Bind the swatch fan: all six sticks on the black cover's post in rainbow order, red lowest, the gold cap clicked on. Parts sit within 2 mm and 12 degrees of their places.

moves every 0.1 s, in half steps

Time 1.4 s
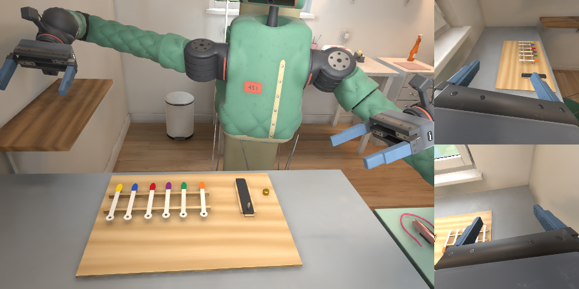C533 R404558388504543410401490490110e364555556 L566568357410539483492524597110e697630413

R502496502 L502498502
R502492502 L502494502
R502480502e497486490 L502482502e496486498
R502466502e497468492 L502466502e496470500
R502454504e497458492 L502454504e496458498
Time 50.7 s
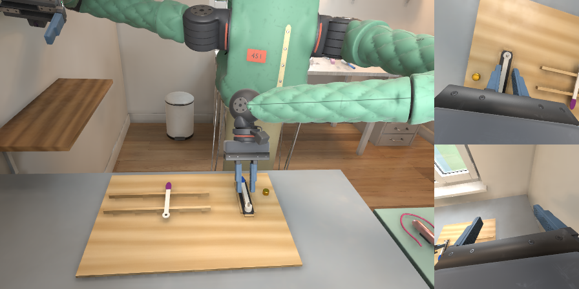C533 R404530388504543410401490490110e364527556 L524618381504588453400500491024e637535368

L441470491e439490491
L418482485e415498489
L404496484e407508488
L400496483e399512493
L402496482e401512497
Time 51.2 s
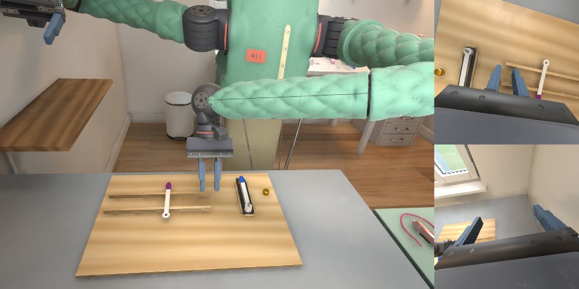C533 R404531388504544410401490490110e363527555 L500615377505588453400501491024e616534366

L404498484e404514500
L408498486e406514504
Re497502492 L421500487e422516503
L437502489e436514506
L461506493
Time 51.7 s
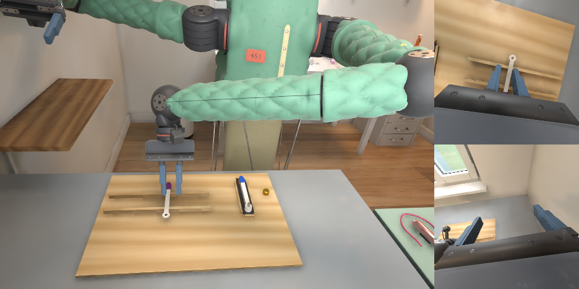C533 R404530388504543410401490490110e363527555 L478616373505588453400501491024e595536367

L480512498
L492510501
L498506500
hold
hold
hold
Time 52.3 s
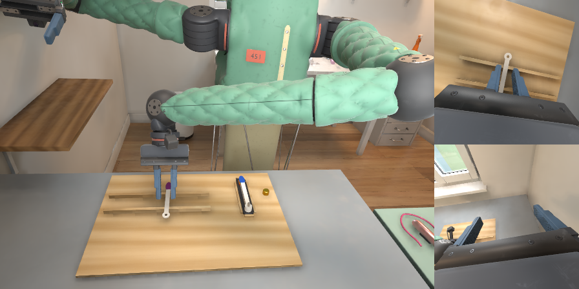C533 R404530388504543410401490490110e363527555 L476618373505588453400500491024e592538367

L502506502
L504514502
L504518502
L502514502
L502510504
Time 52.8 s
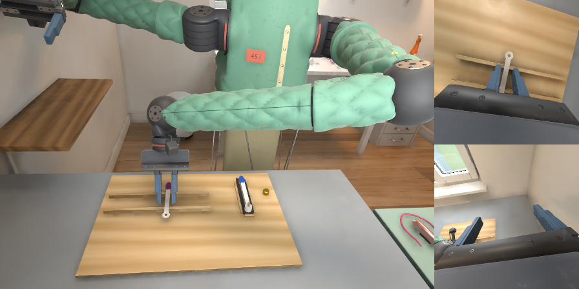C533 R404530388504543410401490490110e363527555 L476622373505588453400500491024e591540367

L502504504
hold
L502498502
L502498502500500500476
hold
hold
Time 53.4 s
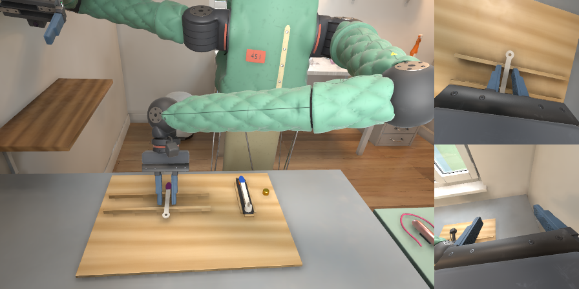C533 R404530388504543410401490490110e363527555 L476623373505588453400500491012e591541367

hold
hold
hold
L502490500
L502476502
L516466505
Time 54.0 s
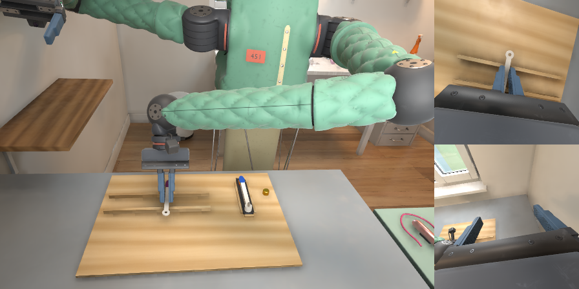C533 R404530388504543410401490490110e363527555 L476620373505588453400500491010e592540367

L537458509
L563464513
L590478516e570482496
Re497498492 L604492517500500500500e584488497
L606496519e590496498
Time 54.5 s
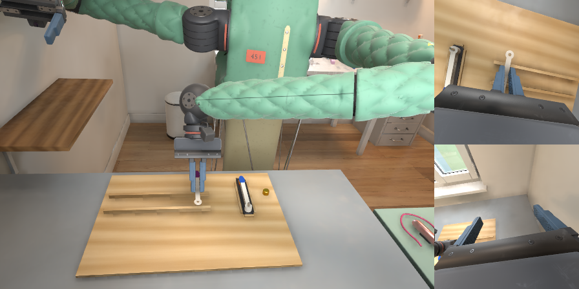C533 R404530388504543410401490490110e363528555 L498614377504588453400500491010e610534366

L608498521e591496502
L606502521e589496506
L594500518
L580500515
L557504511
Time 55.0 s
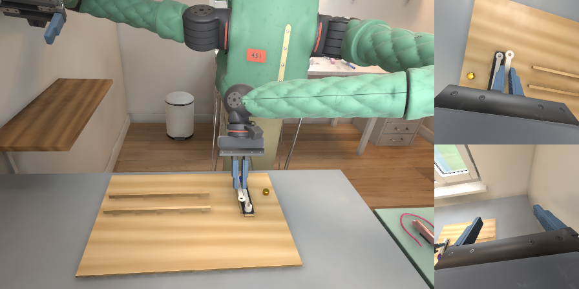C533 R404530388504543410401490490110e363527556 L523615381504588453400500491010e634533368

L537508509
L521510506
L508508503
L502506500
Le494498499
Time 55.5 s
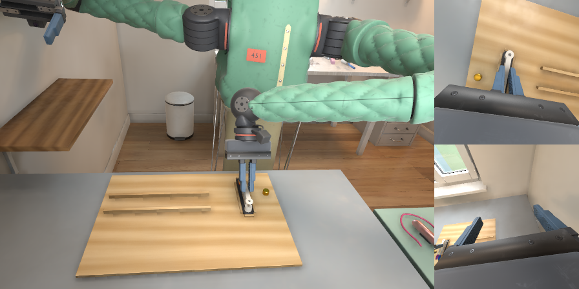C533 R404530388504543410401490490110e363527556 L526618382505588453400500491010e639535369

L502498502
hold
hold
L502498502
L502500504
L502504504
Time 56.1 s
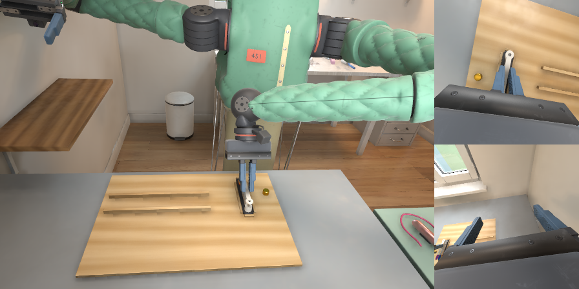C533 R404530388504543410401490490110e363527556 L526618382504588453400500491010e638534369

L502506502
L502504502
L500504502
L500504502
L502504502
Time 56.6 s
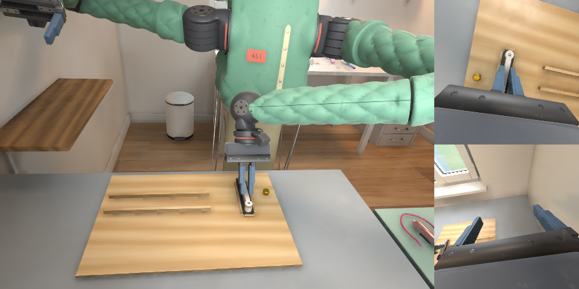C533 R404530388504543410401490490110e363527556 L526620382504588453400500491010e638535368

L502504502
L502504502
hold
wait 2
L502498502500500500514
hold
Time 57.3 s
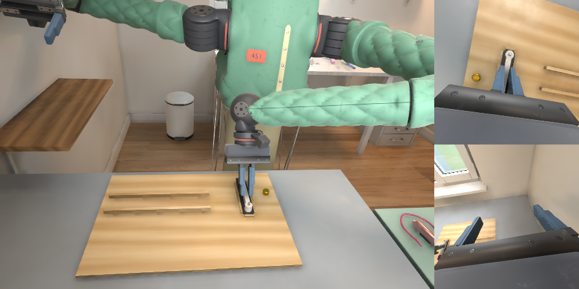C533 R404530388504543410401490490110e363527556 L526621382505588453400500491010e638536368

hold
hold
hold
hold
L502490502500500500508
L502478502
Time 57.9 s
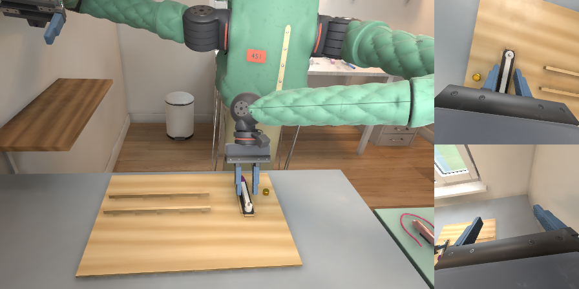C533 R404530388504543410401490490110e363527556 L526620382505588453400500491032e638536368

L513472509502500502500
L534470519506500501500
L554478525510500501500e552488516
Re497498490 L563492531510500501500e560494517
L553504528508500501500
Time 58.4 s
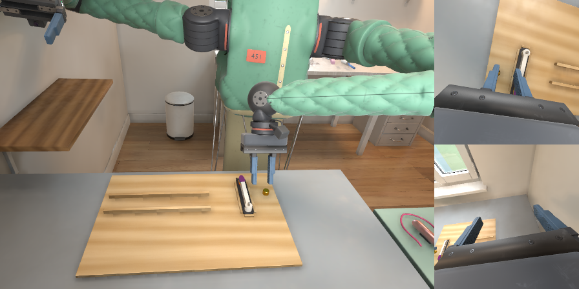C533 R405530388504543410401490490110e363527556 L538615388503591459400500491032e650533372

L536512519
L519516510502500500500
L506512503502500500500
L502506502
L502502502
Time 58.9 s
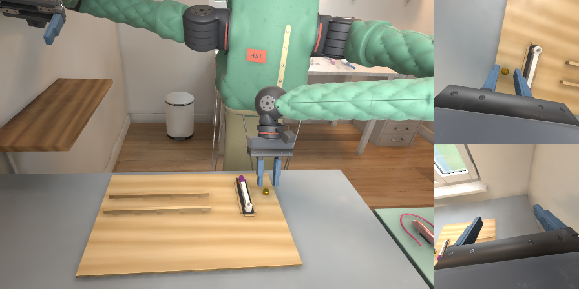C533 R404531388504543410401490490110e364527556 L541619389503592461400500491032e655536373

hold
hold
L502498502
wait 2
L502510502
L502522502
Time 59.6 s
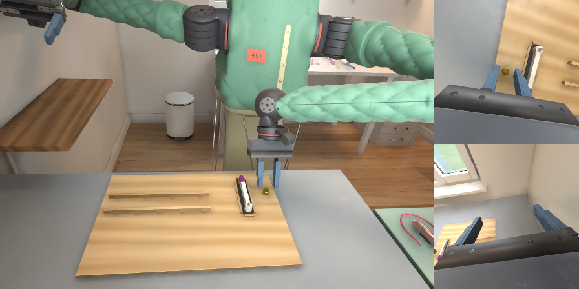C533 R404530388504543410401490490110e364527556 L541621389503592461400500491032e655537373

L502524502
L502520502e492510497
L500512500
L500506500
L502502502
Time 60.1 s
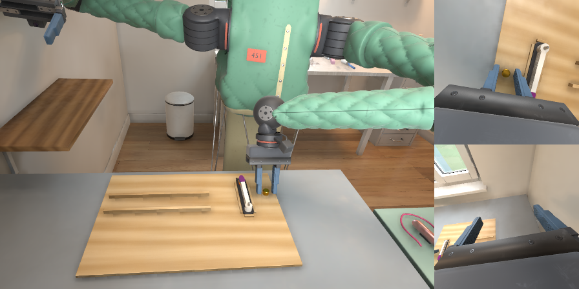C533 R404530388504543410401490490110e364527556 L541626389503592461400500491032e654539372

hold
L502498502500500500468
hold
hold
hold
L502496502
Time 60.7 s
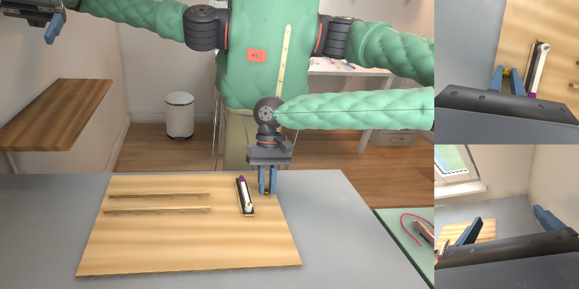C533 R404530388504543410401490490110e364527556 L541626389503592461400500491017e654540372

L502486502
L502472500
L495454494
L487446485
L468458461e477470494
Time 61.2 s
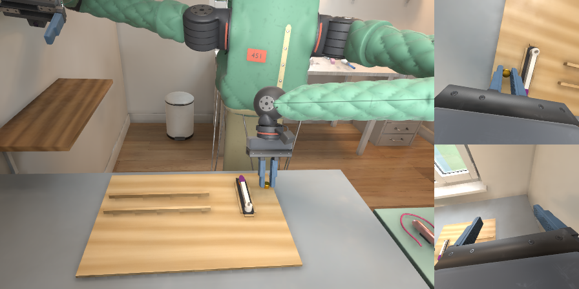C533 R404530388504543410401490490110e364527556 L540617387503592461400500491017e654535373

L450478438
L448492438
L462500451
L477504468
L486506481
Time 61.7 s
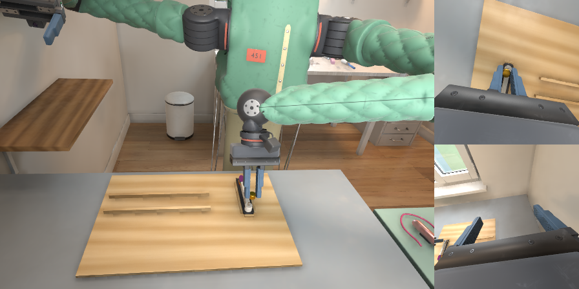C533 R404531387504544410401490490110e364527556 L528616373504592462400500491017e646533370

L493506493
L498506498
hold
hold
hold
hold
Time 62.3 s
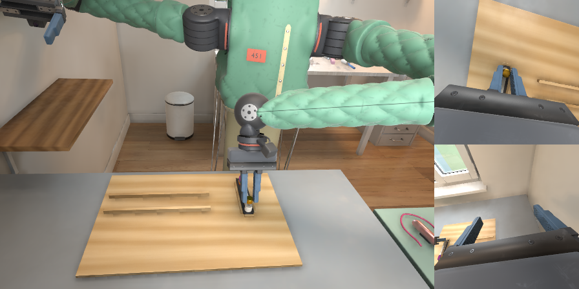C533 R404530388504543410401490490110e364527556 L527617372503592461400500491017e645535370

L504500502
L502502502
L502504502e492500499
Re497502488 L502506502
L502506502
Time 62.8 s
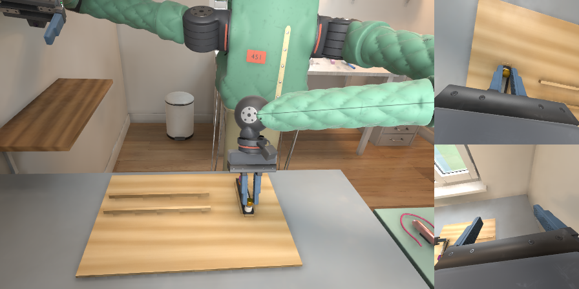C533 R404530388504543410401490490110e364527556 L527619372503592461400500491017e645535370

L502504502
L502508504
L502504502
L502506502
L502508502
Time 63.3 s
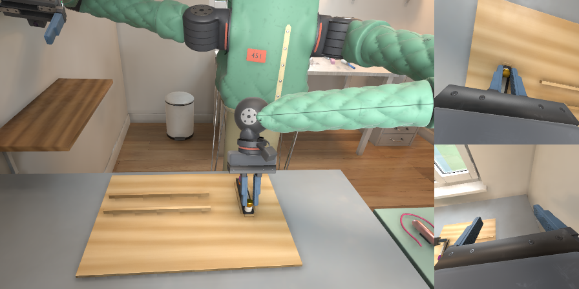C533 R404530388504543410401490490110e364526556 L527620372503592461400500491017e645535370

L502510502
L502498502500500500500
hold
hold
hold
hold
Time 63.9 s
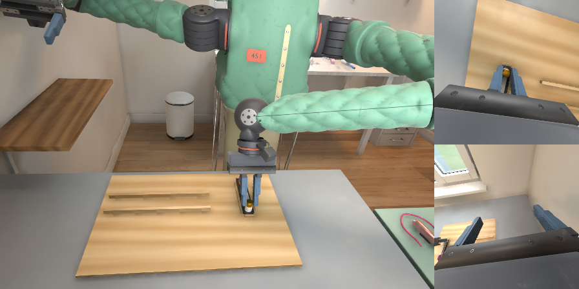C533 R404530388504543410401490490110e364527556 L527620372503592461400500491017e645536370

hold
L502496502500500500521
hold
hold
hold
hold
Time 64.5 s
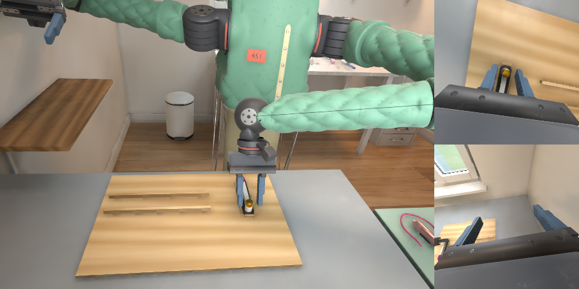C533 R404530388504543410401490490110e364527556 L527620372503592461400500491038e645535370

L502488502
L502476502
L501458508
L500444518
L497434536e488462501
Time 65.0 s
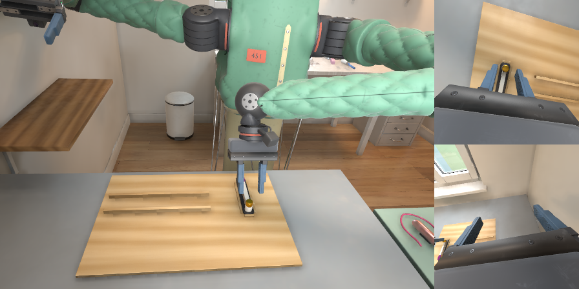C533 R404530388504543410401490490110e364526556 L527610375503592461400500491038e645531370

L496432549e486462499
L498438548e486468499
L499452540e488476499
L500468528e488486499
L500478518e490490499
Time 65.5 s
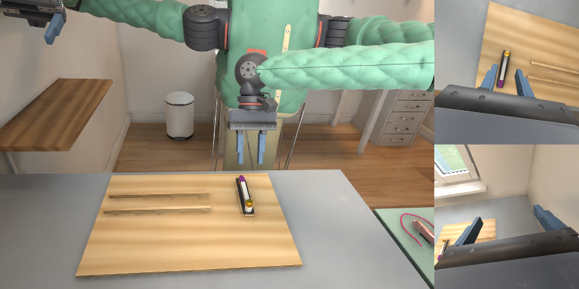C533 R404530388504543410401490490110e364526556 L526597385503592461400500491038e643522371

L501488510e490494499
hold
L502496502
hold
hold
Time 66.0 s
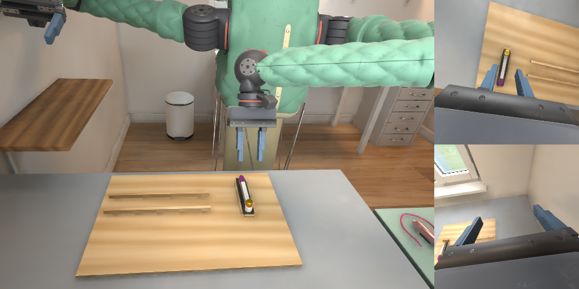C533 R404530388504543410401490490110e364526556 L526596386503592461400500491038e642521371

hold
hold
hold
hold
hold
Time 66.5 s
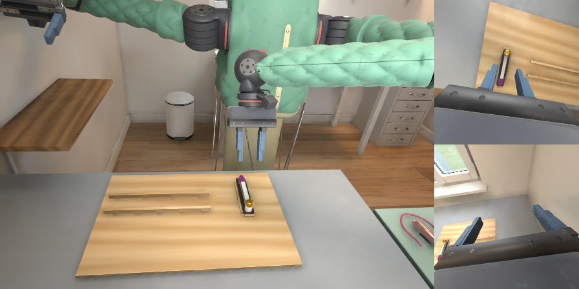C533 R404530388504543410401490490110e364526556 L526597386503592461400500491038e642521371

done
